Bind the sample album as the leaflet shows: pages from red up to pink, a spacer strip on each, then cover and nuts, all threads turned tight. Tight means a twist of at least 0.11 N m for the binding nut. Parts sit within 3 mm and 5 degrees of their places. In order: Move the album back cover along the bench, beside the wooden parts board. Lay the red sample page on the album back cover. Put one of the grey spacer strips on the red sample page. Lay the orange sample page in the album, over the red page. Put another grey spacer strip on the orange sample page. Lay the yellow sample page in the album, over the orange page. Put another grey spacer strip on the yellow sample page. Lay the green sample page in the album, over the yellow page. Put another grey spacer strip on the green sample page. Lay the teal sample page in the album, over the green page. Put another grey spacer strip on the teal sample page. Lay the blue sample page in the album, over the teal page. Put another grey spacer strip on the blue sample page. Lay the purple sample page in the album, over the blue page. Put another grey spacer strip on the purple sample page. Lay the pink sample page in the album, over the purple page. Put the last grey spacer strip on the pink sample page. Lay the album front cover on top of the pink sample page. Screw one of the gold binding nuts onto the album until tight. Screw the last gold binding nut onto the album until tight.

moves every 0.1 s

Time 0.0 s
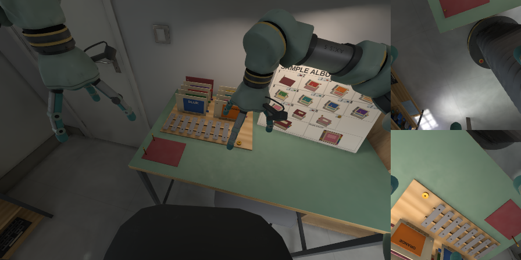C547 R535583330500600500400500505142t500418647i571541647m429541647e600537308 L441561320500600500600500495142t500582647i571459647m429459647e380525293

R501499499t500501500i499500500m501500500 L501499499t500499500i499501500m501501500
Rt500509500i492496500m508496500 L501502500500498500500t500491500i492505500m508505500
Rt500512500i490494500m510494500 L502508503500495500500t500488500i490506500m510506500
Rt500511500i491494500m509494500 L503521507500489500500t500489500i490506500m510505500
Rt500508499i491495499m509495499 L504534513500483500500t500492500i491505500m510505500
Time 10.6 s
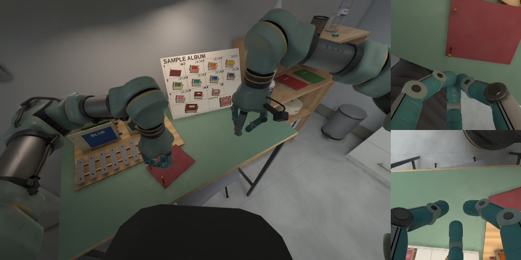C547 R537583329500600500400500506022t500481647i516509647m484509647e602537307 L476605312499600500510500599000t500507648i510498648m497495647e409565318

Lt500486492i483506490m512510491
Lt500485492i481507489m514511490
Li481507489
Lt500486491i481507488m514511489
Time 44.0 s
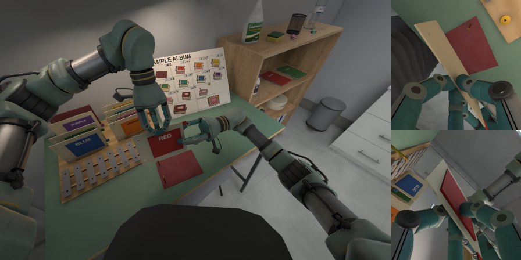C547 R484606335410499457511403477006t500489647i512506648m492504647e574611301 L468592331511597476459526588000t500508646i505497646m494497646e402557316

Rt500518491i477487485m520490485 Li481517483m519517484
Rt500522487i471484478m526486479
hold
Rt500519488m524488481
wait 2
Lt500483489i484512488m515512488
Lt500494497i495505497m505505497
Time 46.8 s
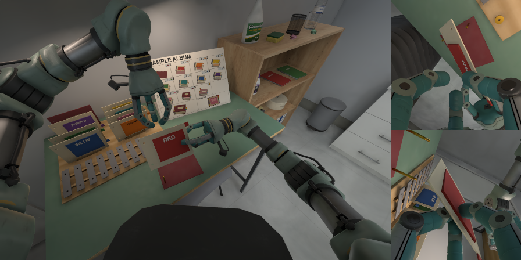C547 R488611335409504459491401510000t500493646i510506647m494502645e579611299 L467584333511597476459526587019t500517647i515491646m485491647e403551316

R514511499469504481500 L500500499500499500500t500504500i504498500m497498500
R514511499469503481500 L498505500499493502500t500512500i511494500m489494500
R514512499469503481500 L494513503498484504500t500513500i511494500m489494500
R514512499469503481500 L488528507497469508500t500509500
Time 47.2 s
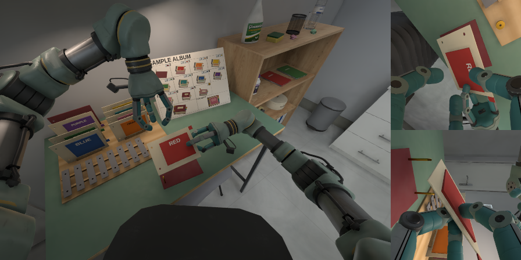C547 R493616336409511460470416546000t500493646i510506647m494502645e583609299 L466587334511597476449526582040t500529647i524486646m476486647e402553316

R513512499470503482500 L482541511496457510500
R512510499472503483500 L476555514495449512500
R510509500476503486500e501496503 L471563516495447513500
R507506499483502489500e499497503 L468568518498447514500
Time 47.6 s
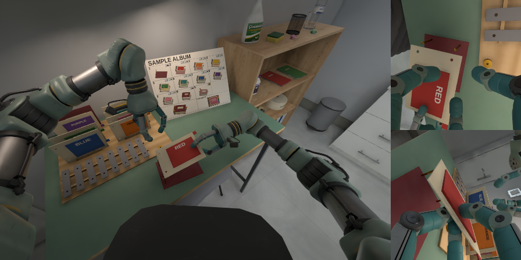C547 R497620336410516459458443571000t500493646i510506647m494502645e586606299 L457606339511597477409519536045t500530647i526485646m474485647e397566313

R505504499489501493500 L466566519503447515500e485541483
R503501498494500496500 L467558519509446515500e484532482
L469548517513447514500e484523483
Rt500518489i472483478 L476534513513456511500e487516486
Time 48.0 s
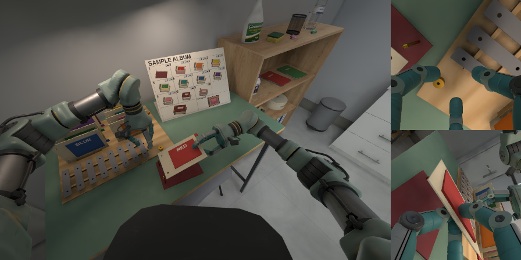C547 R498621336411518458455451575000t500493646i510506647m494502645e587606299 L447625346505599489402503481045t500530647i526485646m473485647e391578307

L483522508511468507500e491508491
L491509505507482504500e496503496
L497503501
hold
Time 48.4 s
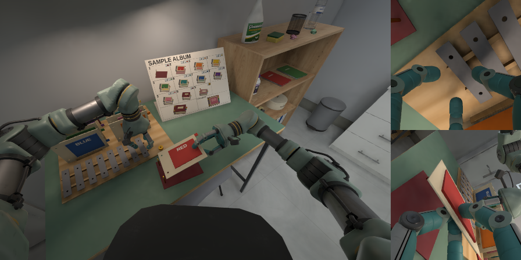C547 R498621336411518458455451575000t500493646i509506647m494502645e587606300 L442631349500600500412500453045t500530647i526485646m473485647e389580304

hold
hold
R499500498501500501500 L501501499
R497502497501500502500 L501504499
R493504495501501504500 L501508499
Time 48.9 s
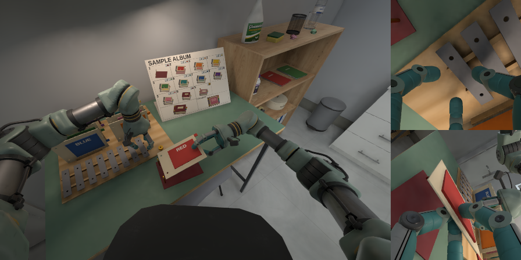C547 R497621336411517458456450574000t500493646i509506647m494502645e586607299 L442632349500600500412500453045t500530647i526485646m473485647e389581304

R491506493501501505500 L500510499
R491505493502501505500 L500511499
R493504495502500504500 L500510499
R497503497 L501508499
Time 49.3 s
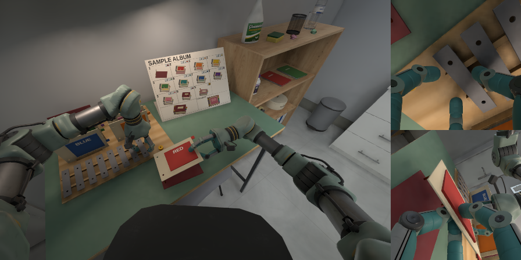C547 R494623334410513459459446574000t500493646i509506647m494502645e585610298 L442636349500600500412500453045t500530647i526485646m473485647e389583303

R499503498 L501506499
R501503498 L501504498
R501503498 L501503498
R501503499
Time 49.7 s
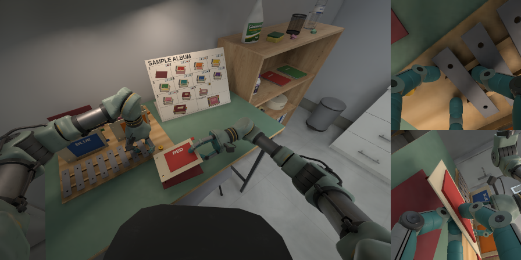C547 R494625334410512459459446574000t500493646i509506647m494502645e584611297 L442638349500600500412500453045t500530647i526485646m473485647e389585303

R500503499
R500504499
R500504498
R500504498
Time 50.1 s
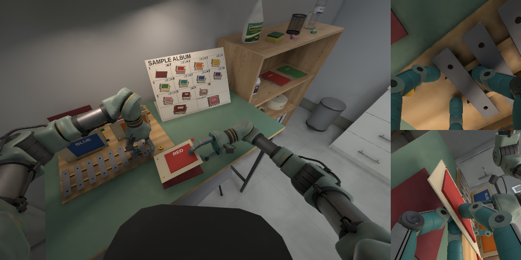C547 R494627334410512459459446574000t500493646i509506647m494502645e583611297 L442638349500600500412500453045t500530647i526485646m473485647e389585303

R500502498
hold
R501500499
hold
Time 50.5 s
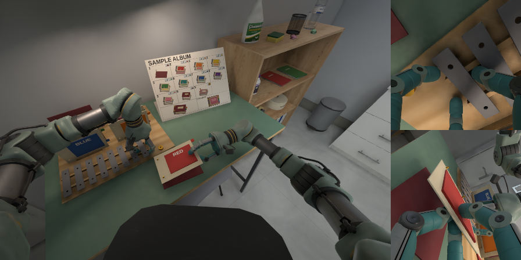C547 R494628334410512459459446574000t500493646i509506647m494502645e583611297 L442638349500600500412500453045t500530647i526485646m473485647e389585303

hold
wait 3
R500497498
hold
hold
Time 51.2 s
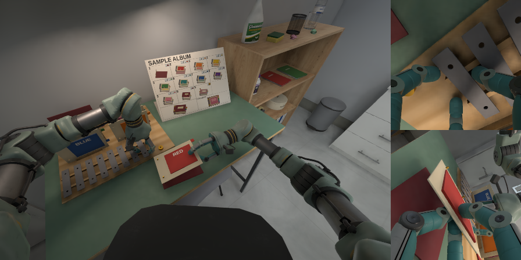C547 R494628334410512459459446574000t500493646i509506647m494502645e583611297 L442638349500600500412500453045t500530647i526485646m473485647e389585303

hold
R501501498t501515491i475484481m521489484 Lt500495500i497502500m504502500
R501504498501500499500t501512493i479487485m517492488 Lt500494500i496502500
R500509498501500497500t501509495i483489488m514494491 Lt500494500m505502500
R500512498502501495500t501507496i485490490m511495493 Lt500494500i496502500m505502500
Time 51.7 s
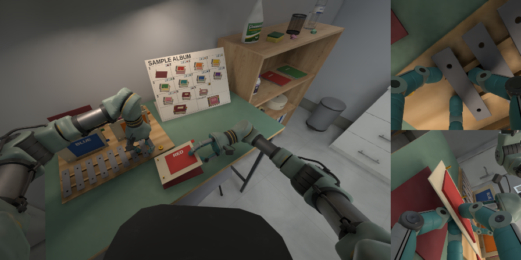C547 R494629334410514459459446573001t500492646i510506647m494502645e583612297 L442638349500600500412500453037t500525647i523486646m477487647e389585303

R500514498503501493500t501506497i487491492m510496494 Lt500499500i496502500m505503500
R501514498504500492500t501505498i488492493m509497495 Li496503500m500501500
R501512499504500490500t501505498i489493494m508498496 Li496503500
R501510499504500490500t501505498m507499496 Li495503500
